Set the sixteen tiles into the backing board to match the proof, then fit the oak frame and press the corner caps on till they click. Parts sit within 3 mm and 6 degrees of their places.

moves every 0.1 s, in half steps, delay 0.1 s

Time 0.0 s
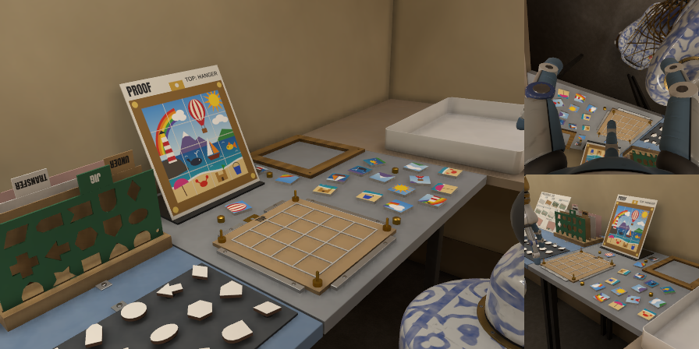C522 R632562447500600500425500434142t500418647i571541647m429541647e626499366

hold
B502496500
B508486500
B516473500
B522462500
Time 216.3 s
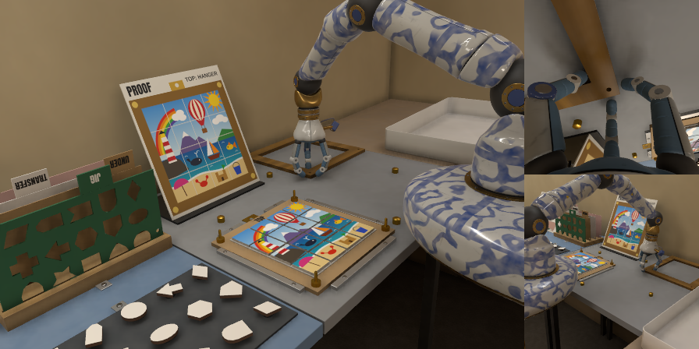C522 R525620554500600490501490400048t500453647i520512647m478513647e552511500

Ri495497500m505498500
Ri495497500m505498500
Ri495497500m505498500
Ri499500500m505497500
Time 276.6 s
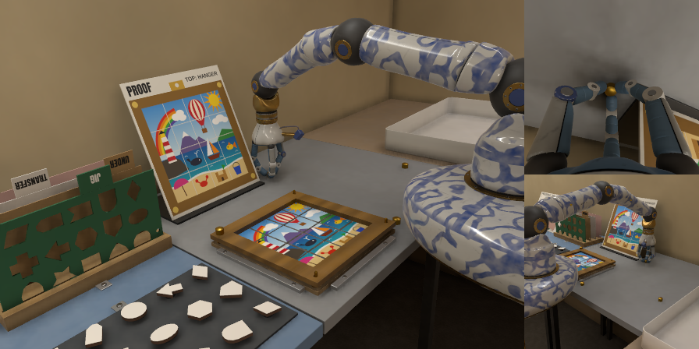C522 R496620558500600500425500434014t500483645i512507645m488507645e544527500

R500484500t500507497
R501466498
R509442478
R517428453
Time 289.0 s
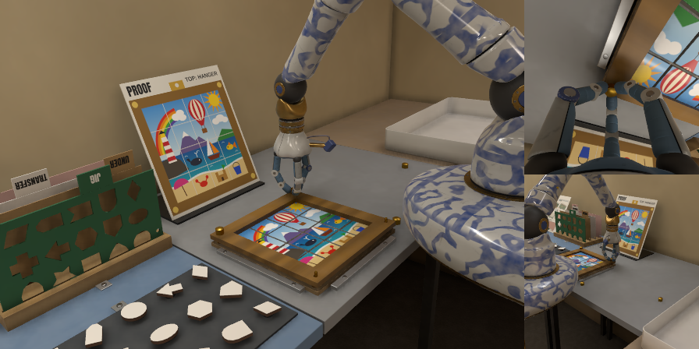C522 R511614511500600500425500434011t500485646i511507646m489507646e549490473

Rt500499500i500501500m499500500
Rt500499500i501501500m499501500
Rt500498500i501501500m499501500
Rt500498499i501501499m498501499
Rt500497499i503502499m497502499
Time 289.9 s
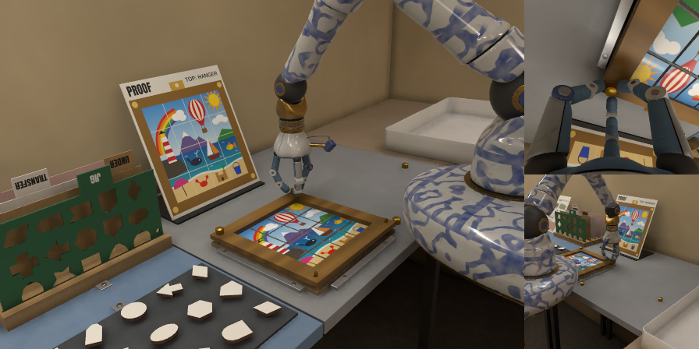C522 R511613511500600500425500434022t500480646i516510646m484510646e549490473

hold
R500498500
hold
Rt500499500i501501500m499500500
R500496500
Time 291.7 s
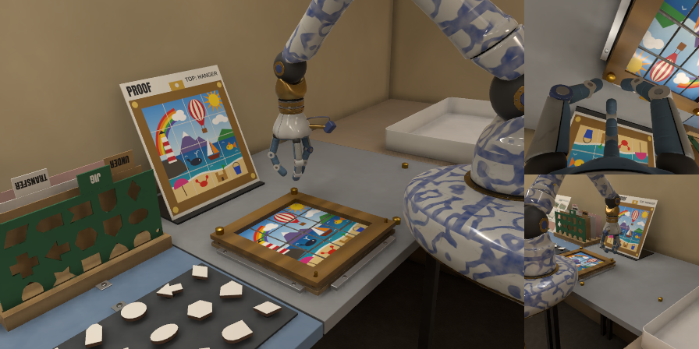C522 R511602511500600500425500434031t500476647i520512647m479512647e553484469

B467497500
B457496500
B457496500
B465497501
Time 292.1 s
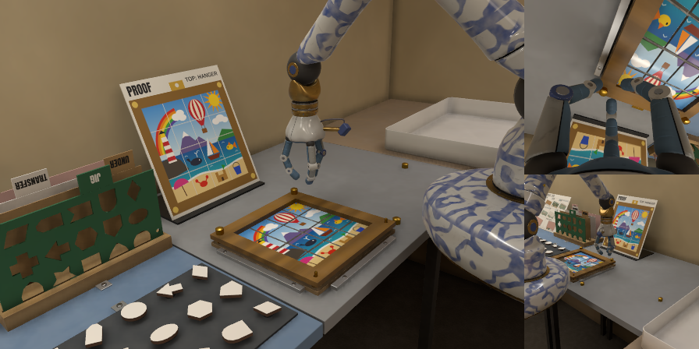C522 R520602502500600500425500434031t500476647i520512647m479512647e562484460

B480498500
hold
hold
R499500502
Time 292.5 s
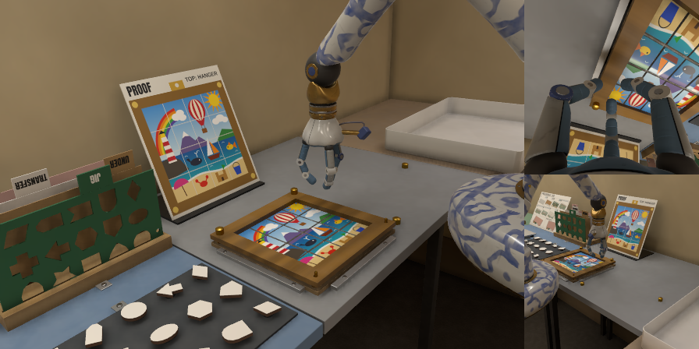C522 R527602496500600500425500434031t500476647i520512647m479512647e569484454

hold
hold
hold
hold
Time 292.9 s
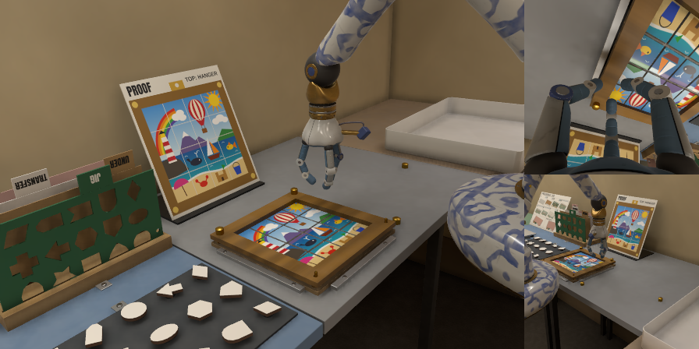C522 R527602496500600500425500434031t500476647i520512647m479512647e569484454

R502500501
R513500512
R526500526500502500500
R549502550500504500500
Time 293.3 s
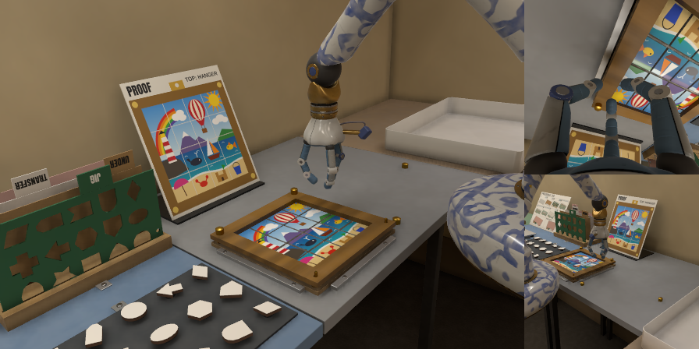C522 R529602498500600500425500434031t500476647i520512647m479512647e570484454

R569504569500506500500
R582504580500506500500
R587504584500506500500
R589504585500508500500e528506548
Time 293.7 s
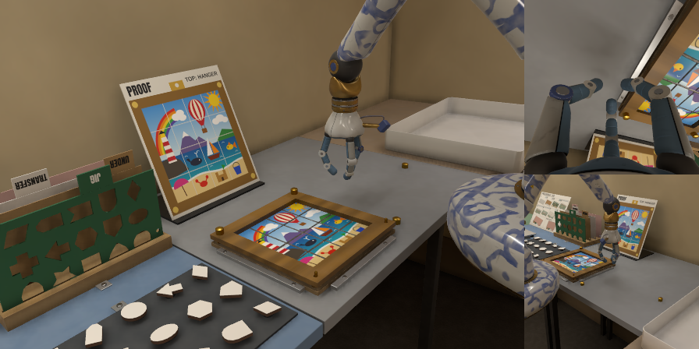C522 R544603513500600500422500437031t500476647i520512647m479512647e575484463

R587506584500508500500
R585506584501508498500
R587508584501508498500
R586510586502508501500
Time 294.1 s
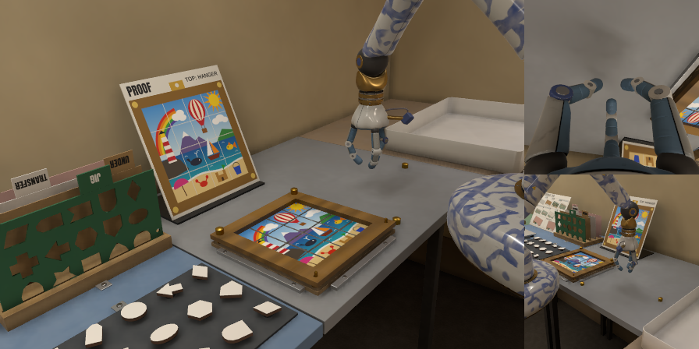C522 R563604531500600499419500442031t500476647i520512647m479512647e582486474

R586510586502510501500
R587512584500508500500e530532553
R585516584500506500500
R575522576502506501500
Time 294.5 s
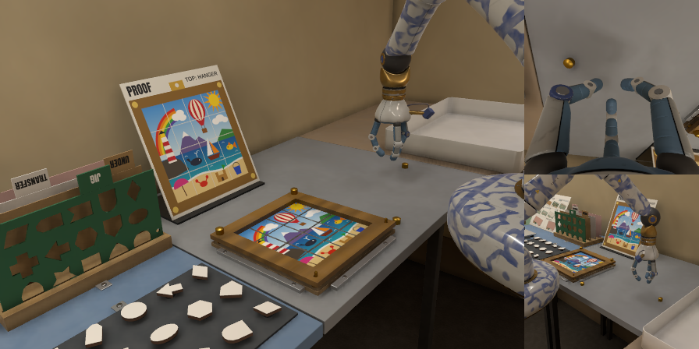C522 R581607549500600499415499447031t500476647i520512647m479512647e589491486

R567524564503506499500
R544526541
R523526522
R507520509
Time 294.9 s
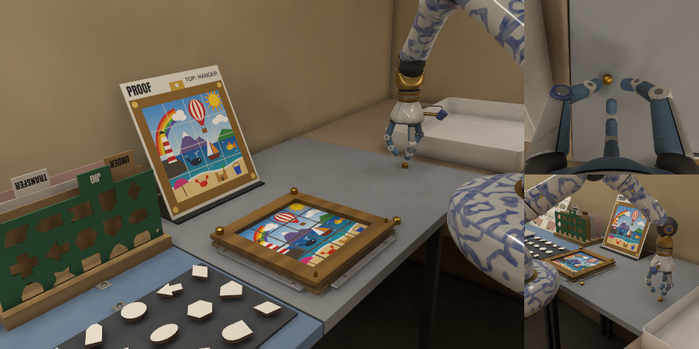C522 R594612561500600499414500449031t500476647i520512647m479512647e596500496

R501514503
R500508500
R500504500
hold
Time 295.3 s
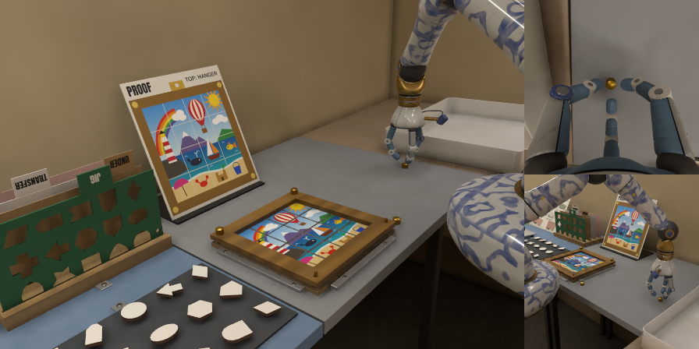C522 R594615562500600500414500449031t500476647i520512647m479512647e596502498

hold
hold
R502512501
R501524503
R501526503
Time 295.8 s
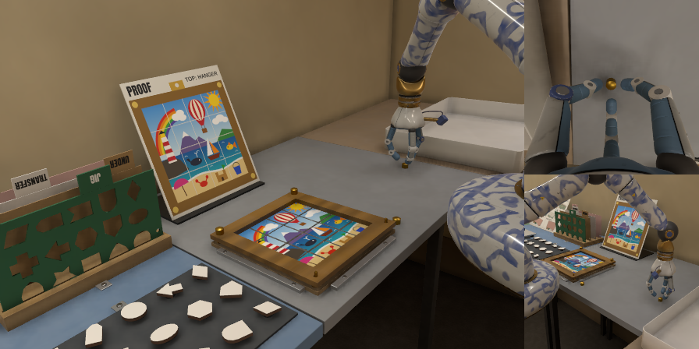C522 R594616562500600500414500449031t500476647i520512647m479512647e596503498

R502520501
R500512500
R500506500
hold
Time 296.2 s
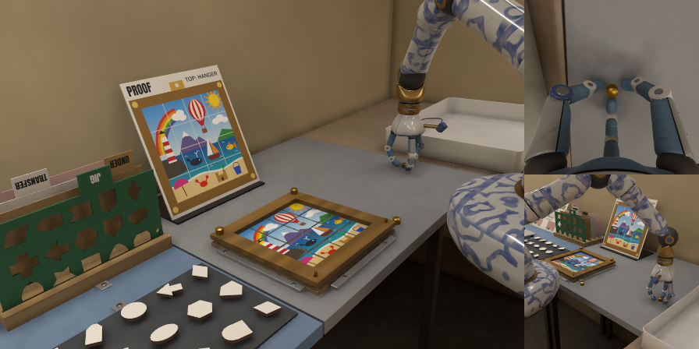C522 R595621562500600500414500449031t500476647i520512647m479512646e596506500

R500504500
Rt500499500
Rm500501500
Rt500503500i498498500m502499500
R500502500t500502499i497498499m503499499
R500500500t500506498i493495497m507496497
R500498500t500510496i488493495m512493495
Rm511494495
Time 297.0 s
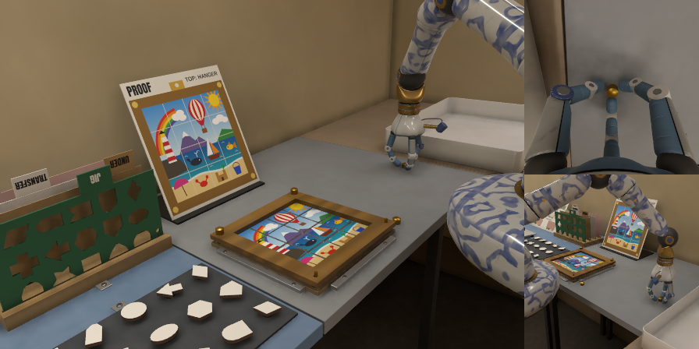C522 R595621562500600500414500449022t500480645i516509645m484510645e596506500

Rt500506498i492496497
Rt500505498
hold
Ri494496497m506497498
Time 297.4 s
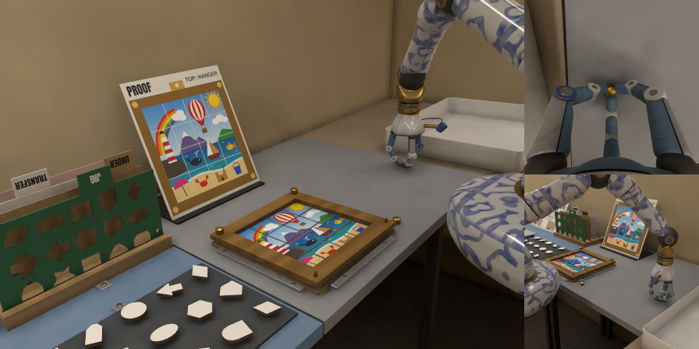C522 R595621562500600500414500449013t500485644i513507644m487507643e596506500

R500496500t500504499
R500480500
R498458495m506496497
R487438467t500505498
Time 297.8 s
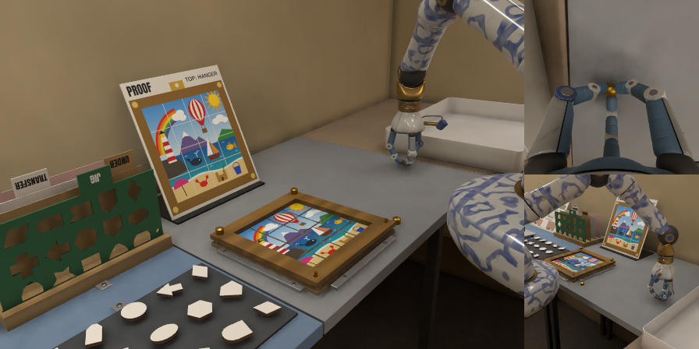C522 R595618562500600500414500449013t500484645i513507644m488507644e596504499

R474428436e483428439
R462446403e476426426
R452474384e477434424
R451492375e480444427
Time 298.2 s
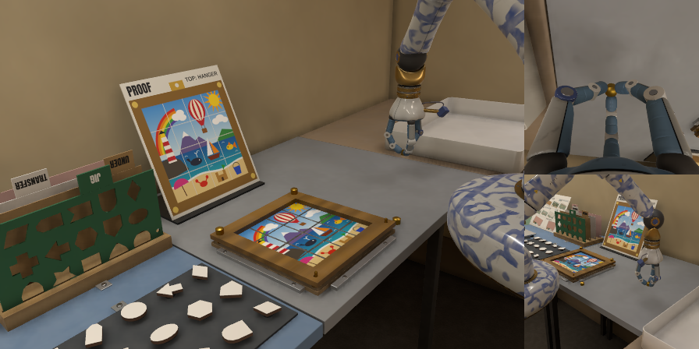C522 R588606546500600501414500450013t500484645i513507644m487507644e594491488

R450496372i494497497e481452430
R450498372e481460430
R449500374
R449500374
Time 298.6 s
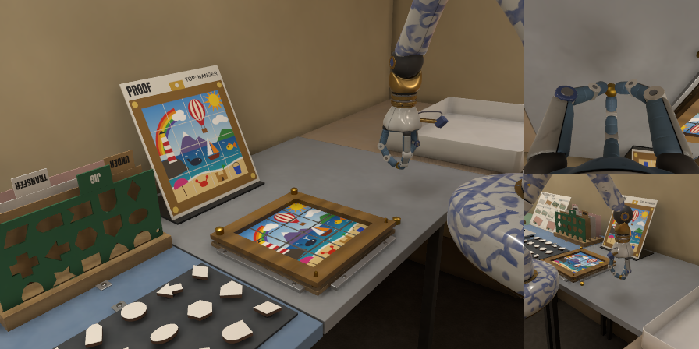C522 R577605519500600501414500450013t500484645i512507644m487507644e590479472

R450500372
R452500373
R450500377m507497497
R453500382
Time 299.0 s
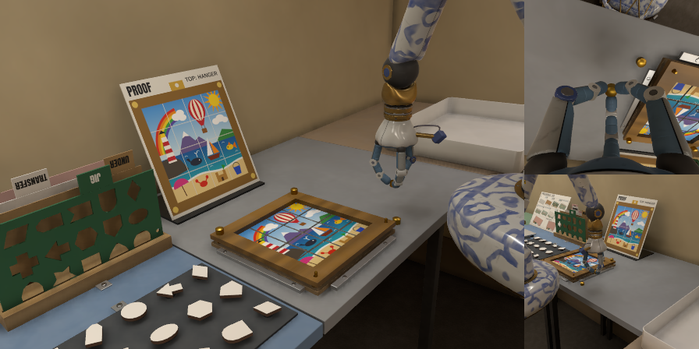C522 R566605492500600501414501450013t500484645i512507644m487507644e587473457

R457500392
R468500418
R477498444e494498467
R487500467e495500481
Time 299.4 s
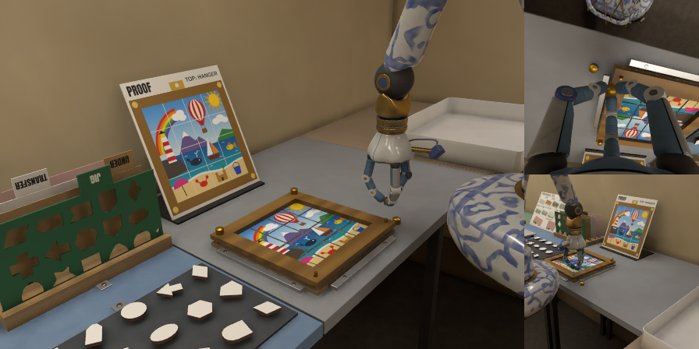C522 R558605472500600501414501450013t500484645i512507644m488507644e585471444

R493502484e497500492
R498504495
hold
R500502500
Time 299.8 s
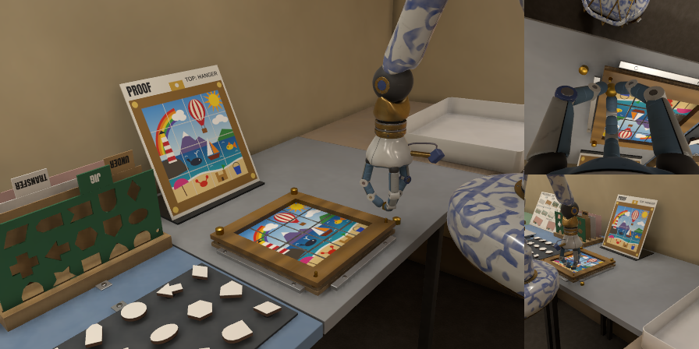C522 R557606468500600500414500450013t500484645i512507644m488507644e584471442

hold
hold
hold
R501512503
R502522505
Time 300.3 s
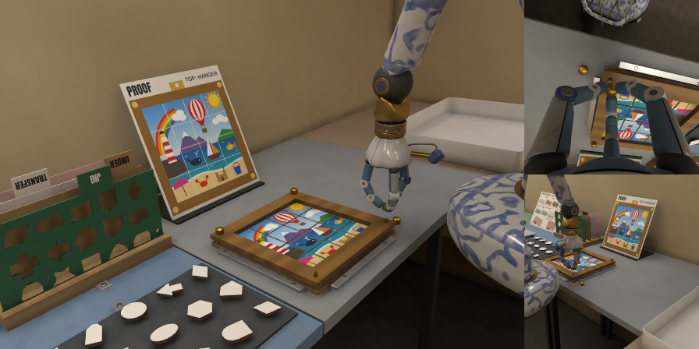C522 R557606468500600500414500450013t500484645i512507644m488507644e584471442

R500522504
R502516501
R500512500
R500510500
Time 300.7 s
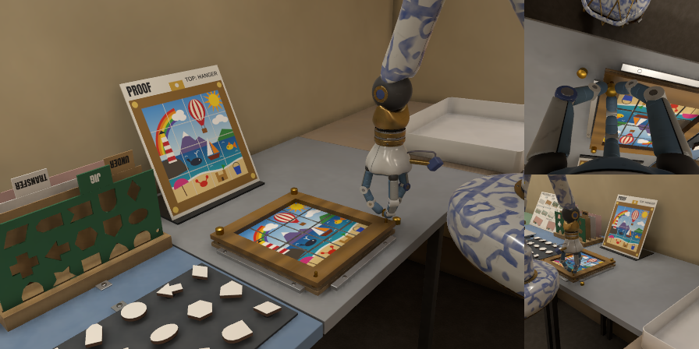C522 R557610469500600500414500449013t500484645i512507644m488507644e580474445

R500508500
R500506500
R500504500
R500504500i495496497
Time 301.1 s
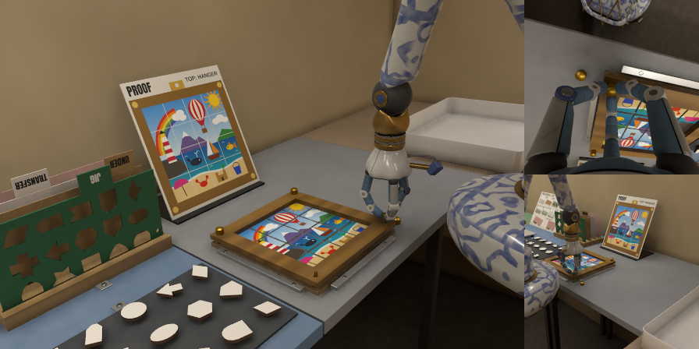C522 R557612469500600500414500449013t500484645i512507644m488507644e579475446

hold
hold
hold
R500502500
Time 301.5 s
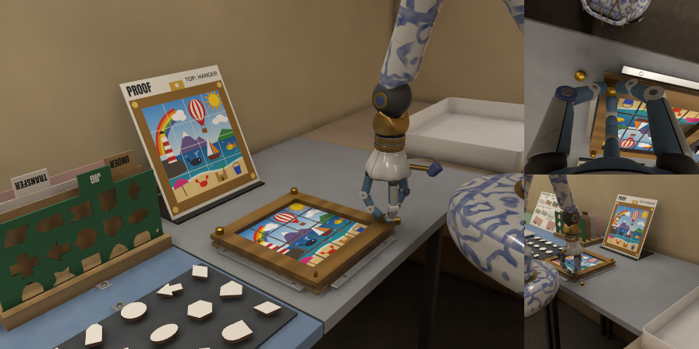C522 R557613469500600500414500450013t500484645i513507644m488507644e578475446

R500504500
R500506500
R500506500
hold
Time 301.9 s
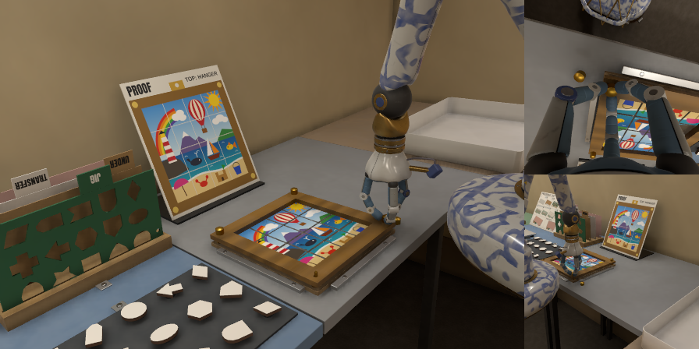C522 R557614469500600500414500450013t500485645i513507644m488507644e578476447

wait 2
R502500501t500502499i497499499m503498499
R502496501t500499500i499500500m500499500
Ri501500500m499500500
Rt500498500i501500500m499501500
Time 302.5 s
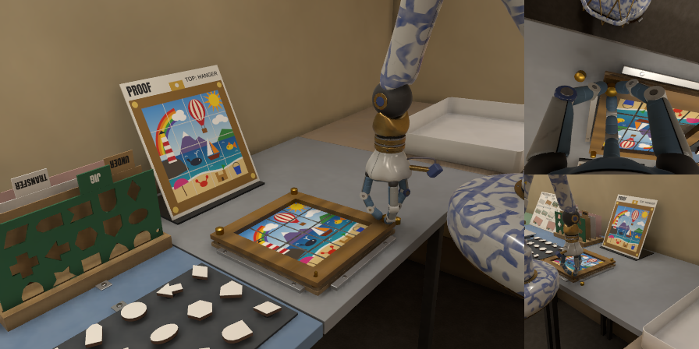C522 R557613469500600500414500450015t500483645i513507644m487507645e578475447

Rt500498500i502501500m498501500
Rt500497500i502501500m498501500
Rt500498500
Rt500498501i503502501m497502501
Rt500497501i503503501m496503501
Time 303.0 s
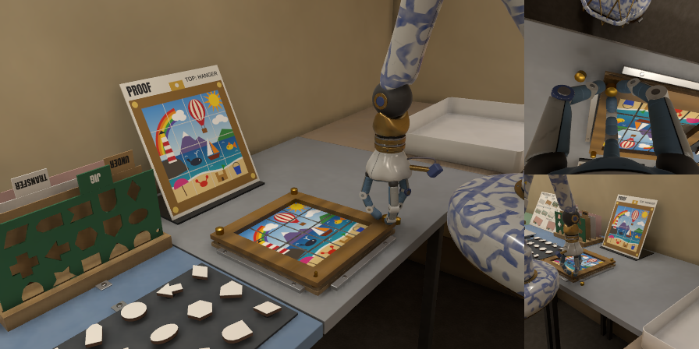C522 R557613469500600500414500449020t500480645i516508644m485509645e578475447

R500498500i504503502m495503502
R500492500t500497501
R500488500
R500490500
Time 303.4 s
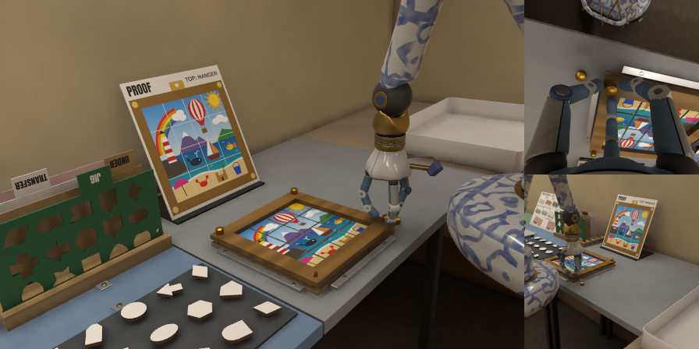C522 R557612469500600500414500449029t500477646i519511646m480512646e579475446

R500492500i501501500
Rm499500500
R500498500
hold
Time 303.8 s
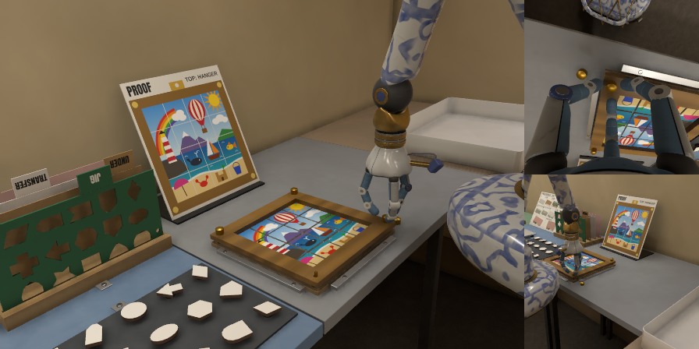C522 R557611469500600500414500449031t500477646i520512646m479512647e580474445

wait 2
Rt500505500i497498500m504498500
hold
Ri497498500m504498500
Rt500505500i496498500m504498500
Rt500505500m504498500
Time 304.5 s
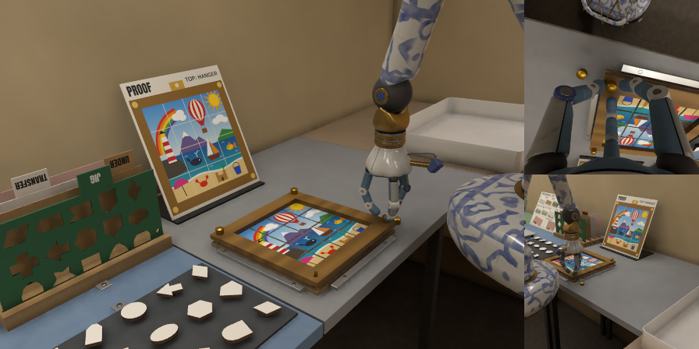C522 R557611469500600500414500449024t500481646i518510646m483510647e580474445

Ri496498500m504498500
Rt500505500i496498500m504497500
Rt500505500i496498500m504497500
Ri496498500m504497500
